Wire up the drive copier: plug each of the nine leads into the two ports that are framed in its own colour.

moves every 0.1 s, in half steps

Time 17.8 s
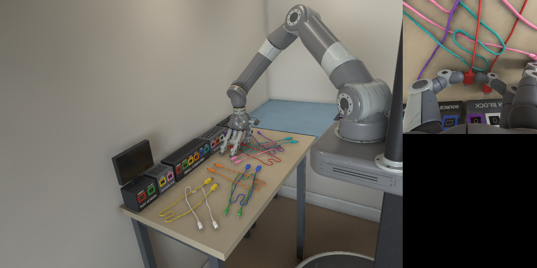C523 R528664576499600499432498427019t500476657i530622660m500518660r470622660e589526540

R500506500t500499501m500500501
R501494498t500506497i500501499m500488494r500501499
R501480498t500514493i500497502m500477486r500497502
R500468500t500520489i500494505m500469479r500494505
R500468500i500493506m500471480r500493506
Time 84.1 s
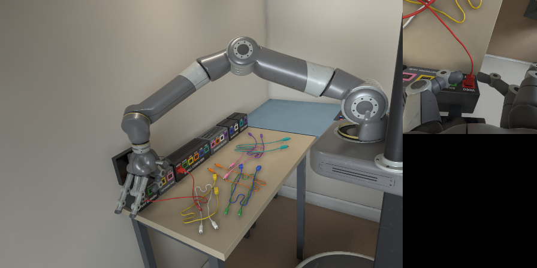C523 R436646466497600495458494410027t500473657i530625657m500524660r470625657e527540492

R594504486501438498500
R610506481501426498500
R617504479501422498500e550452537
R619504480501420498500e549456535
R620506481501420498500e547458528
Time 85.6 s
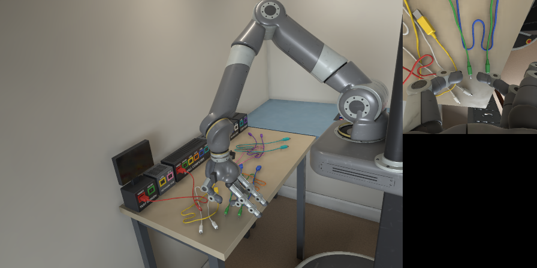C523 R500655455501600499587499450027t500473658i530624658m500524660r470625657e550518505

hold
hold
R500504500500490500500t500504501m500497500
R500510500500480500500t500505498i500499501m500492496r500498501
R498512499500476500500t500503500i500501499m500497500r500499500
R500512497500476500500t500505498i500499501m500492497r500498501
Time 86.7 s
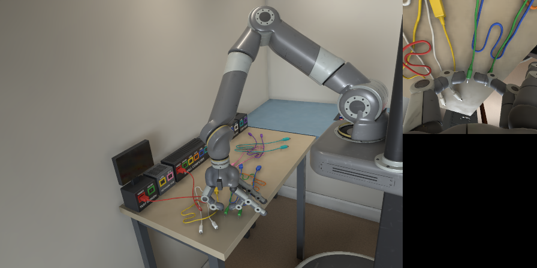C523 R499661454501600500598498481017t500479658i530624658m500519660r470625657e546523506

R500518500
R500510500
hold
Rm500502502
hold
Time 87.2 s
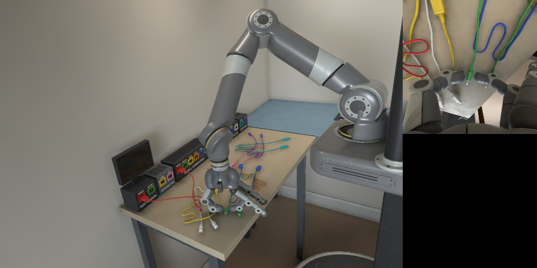C523 R499663454503600499599497483019t500477658i530624657m500520659r470625657e545524507

Rm500502503
hold
R502510501
R502512501m500502503
R500514500501502506500m500503503
R500514500m500503504
Rm500503504
hold
Rm500504504
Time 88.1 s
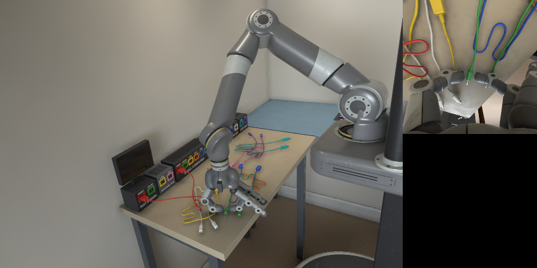C523 R499663454503600499599497483019t500477658i530624657m500519659r470625657e545524507

hold
hold
R502500501m500504505
R502486501
R503468500
R501452498502500504500m500499498
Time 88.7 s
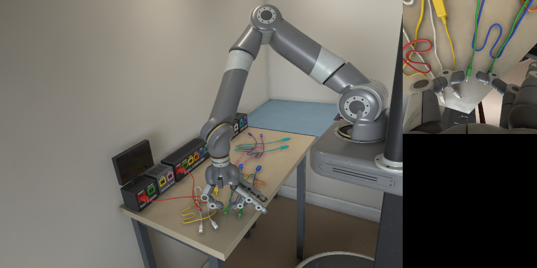C523 R500658454501600500599499483022t500477658i530624657m500523664r470625657e548521506

R499450502m500498497
R500456500500498500500m500498497e523482506
R498476499500492497500
R497500497499488494500
R498518496498492496500
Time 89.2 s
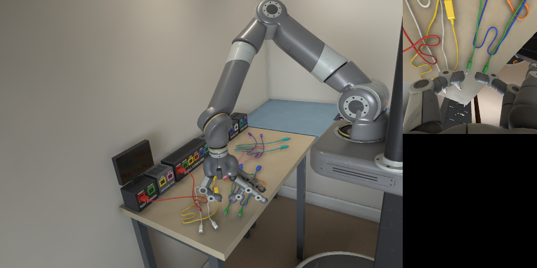C523 R499651454503600500599497489020t500477658i530624657m500520660r470625657e551518507

R500526497
R500516500500498500500
R500504500
hold
hold
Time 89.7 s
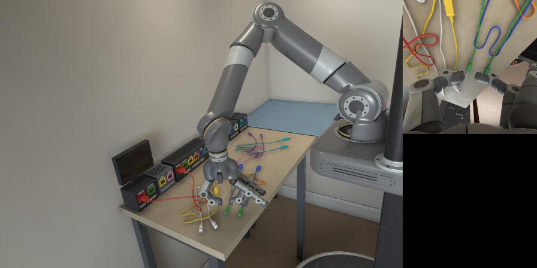C523 R499654454503600499599497490020t500477658i530624657m500520660r470625657e549520507

hold
hold
R504488498500504500500
R510474498500508500500
R525476494502514501500
R539488490502522501500
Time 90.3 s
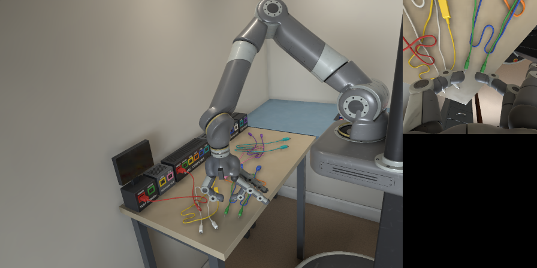C523 R502650453502600500599498484020t500477658i530624657m500520660r470625657e553516506

R544502490500524500500
R540516491500524500500
R527526496500516500500
R513526497500506500500
R504516498
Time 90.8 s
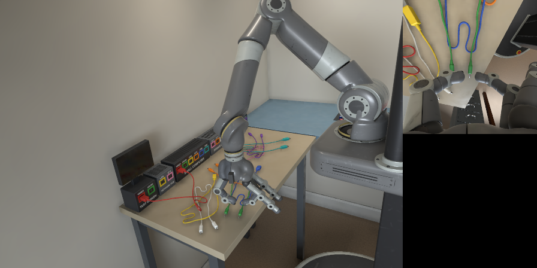C523 R511655451502600500594498467020t500477658i530624657m500520660r470625657e553514504

hold
hold
hold
hold
R500502500500510500500t500496500m500504500
R501506498500522500500
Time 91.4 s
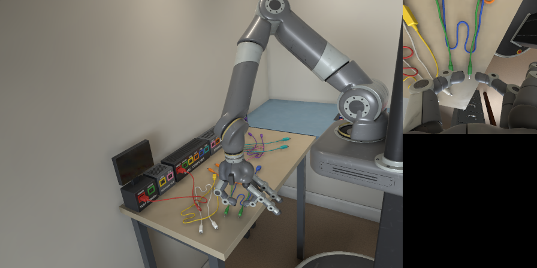C523 R511656451502600500593498464021t500477658i530624657m500521660r470625657e553514503

R500508497500528500500
R500508497500530500500
R500508500500530500500
R500508500499530502500
R501508498499530502500
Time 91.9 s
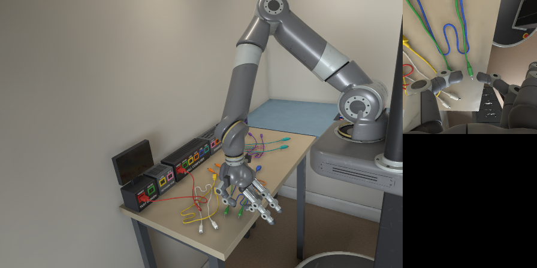C523 R511658451501600499579498439028t500473658i530624657m500524661r470625657e551514501

R501508498500528500500
R500512497500526500500
R498518499500522500500e488512498
R500520500
R503518500500502500500
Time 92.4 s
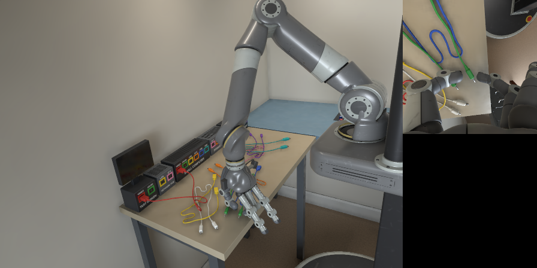C523 R511662450501600499565498424028t500473658i530624657m500524661r470625657e549516500

R505512494
R508504491
R509500489m500501500
R509500489
R512500489
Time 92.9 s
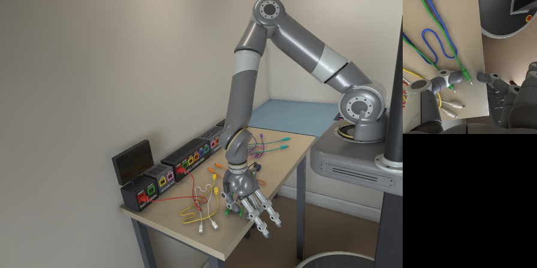C523 R512663448501600499564499424028t500473658i530624657m500524660r470625657e547516498

R510500490
R505500494
hold
hold
Rt500500501
hold
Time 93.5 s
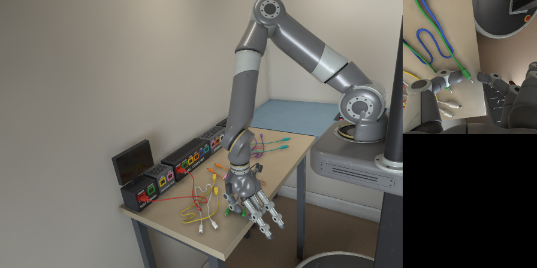C523 R514663446501600499565499424028t500473658i530624657m500525660r470625657e547516497

hold
R500486500t500502500m500497499
R500470500t500508496i500497503m500487494r500496504
R502454501t500515492i500493505m500476487r500493506
R502448501500498500500t500520489i500493506m500472482r500493506
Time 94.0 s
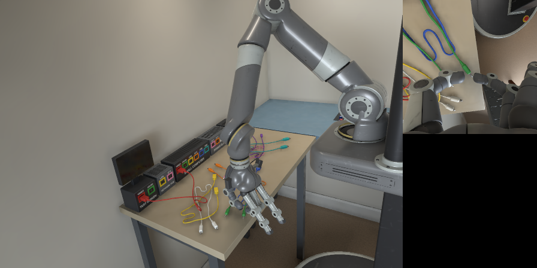C523 R514657446501600499565499424009t500480655i530621660m500512654r470621660e552512497

R500454503500488500500t500498502i500503497m500504504r500503497
R501468506498474499500t500492506i500506495m500516511
R498484509500456497500m500515509
R498496512501444498500
R500508510500442500500i500501499r500501499
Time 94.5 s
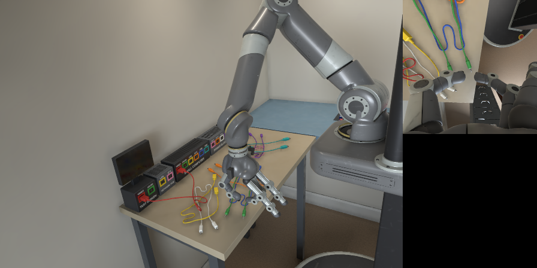C523 R514650448502600499585498448018t500478658i530624658m500520660r470624657e557510501

R501516508500448500500
R501524508500466500500
R500528503500484500500
R500518500
R500506500
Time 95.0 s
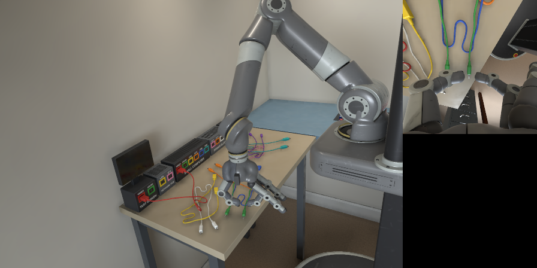C523 R514655450502600499597498474020t500477658i530624657m500520660r470624657e554514504

hold
hold
hold
R502510501500488500500
R500520503500476500500
R500526503500476500500
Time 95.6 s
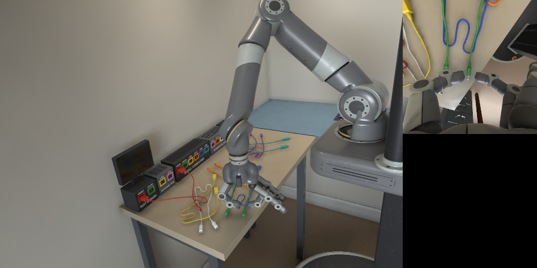C523 R514658450502600500598498483020t500477658i530624657m500520660r470625657e552515504

R500528503500478500500e481522508
R502526501500486500500e481520505
R500522500e484514500
R501514498
hold
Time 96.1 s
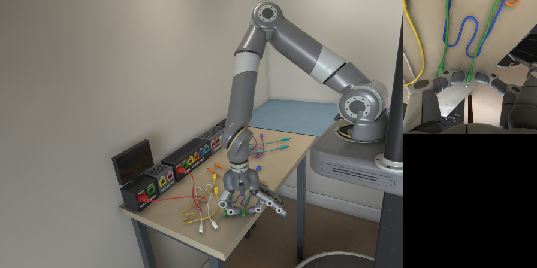C523 R514664450502600500600498493019t500478657i530624657m500520660r470625657e548520505

hold
Rt500505501m500495501
hold
Rm500495500
R500502500t500503501m500495500
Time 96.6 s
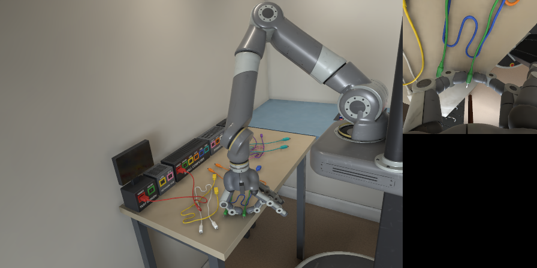C523 R514664450502600500600498493010t500482657i530624657m500515660r470625657e548520505

Rt500503500m500495500
R502500501t500500499i500499501m500496498r500499501
R502488501t500507495i500494505m500486491r500495505
R500470500500502500500t500513491i500493506m500478484r500493506
R496450502500510500500t500515491i500492506m500477484r500493506
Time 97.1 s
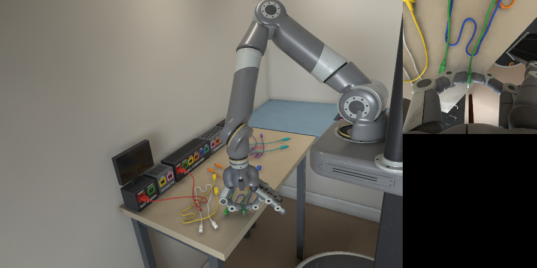C523 R514659450502600500600498491005t500484656i530619662m500512658r470619662e550518505

R492436504500518500500t500515492i500492506m500476485r500492506
R482426506500532500500i500492506r500492506
R475420508500546500500i500492505r500492506
R472414509500552500500i500492505r500492505
R470412509500556500500i500492505r500493505
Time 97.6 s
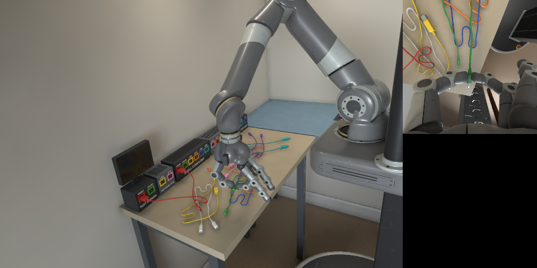C523 R508637452501600499589499454005t500484656i530607670m500512659r470607670e564506503

R463422511500560500500i500492505r500495503e534474489
R453438514497562497500i500492504r500496502e513488493
R439466518494564495500i500494503r500500499e486508502
R430494520491564492500i500495502r500498501
R420522523486564492500i500496502r500495502
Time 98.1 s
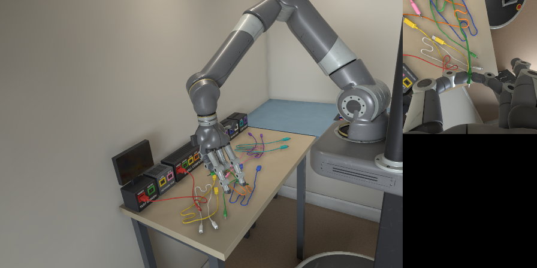C523 R492626457503600493546492412004t500484656i530597675m500512659r470603673e565505503

R412538524485564493500
R403546527483566496500
R399550529480572499500r500495502
R398550531479574504500
R399550529479572506500
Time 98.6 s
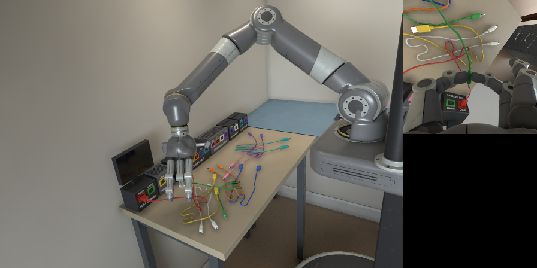C523 R464640464495596474481474406004t500484656i530595677m500512659r470595676e549522511

R407546526484566507500
R417540526487556510500
R429534525490542510500
R442532528494526508500
R456526526498512506500
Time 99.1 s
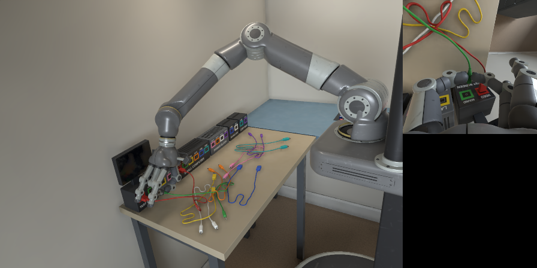C523 R444650471479593470446463424004t500484656i530595677m500512659r470594676e541535513

R471518517
R487508510
R496502505
hold
hold
hold
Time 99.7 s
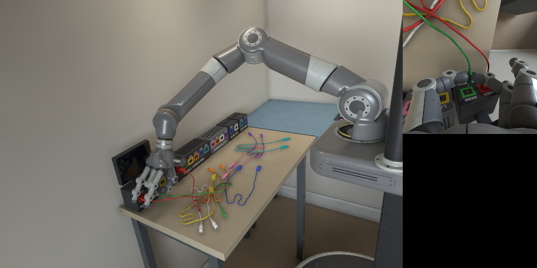C523 R441652473478593470447462424004t500484656i530595677m500512659r470594676e540538514

R500500500500502500500i500516491r500513493
Rr500516491
Ri500516490r500516491
Ri500515489r500515490
Ri500514489r500514490
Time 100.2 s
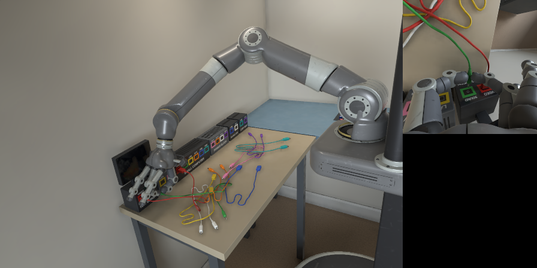C523 R441652473477593470446462425004t500484656i530617663m500512659r470616664e540538514

Rr500512491
Ri500506495r500508493
hold
hold
R495498506
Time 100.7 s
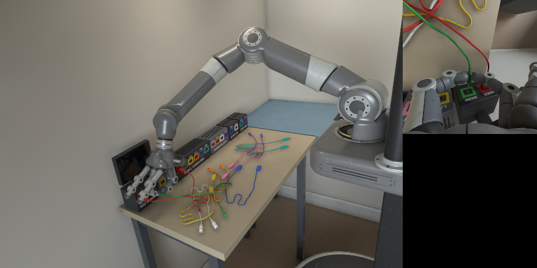C523 R441652473477593470446462425004t500484656i530625657m500512659r470626656e540538514

R488498511
R488498511
R491500508
R493500505
R493500505
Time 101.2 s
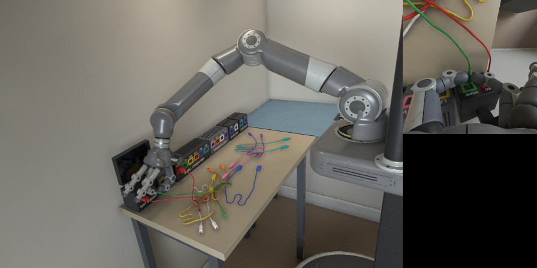C523 R438652475478593470446462425004t500484656i530625656m500512659r470626655e539540514

hold
hold
hold
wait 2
R496500502
R493500505
